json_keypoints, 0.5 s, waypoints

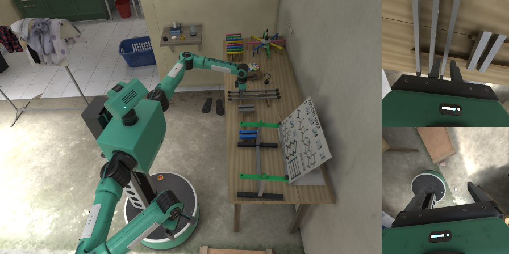R 404 -359 256, 0 0 -100, 0 -100 0, 110. L 473 680 79, 0 0 -100, 26 -96 0, 25. Base. Camera 706 -694 1340, -29 60 -75, 94 31 -11
{"right": {"points": [404.6, -358.5, 375.7, 404.4, -293.5, 255.6, 404.4, -423.5, 255.7]}, "left": {"points": [473.3, 680.1, 199.4, 479.0, 658.2, 79.4, 467.2, 701.6, 79.3]}, "base": [0.0, 0.0, 0.000]}

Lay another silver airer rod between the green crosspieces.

{"right": {"points": [404.6, -358.5, 375.7, 404.4, -293.4, 255.7, 404.4, -423.4, 255.6]}, "left": {"points": [473.1, 680.5, 164.8, 478.9, 658.6, 44.8, 467.0, 702.0, 44.8]}, "base": [0.0, -0.1, 0.000]}
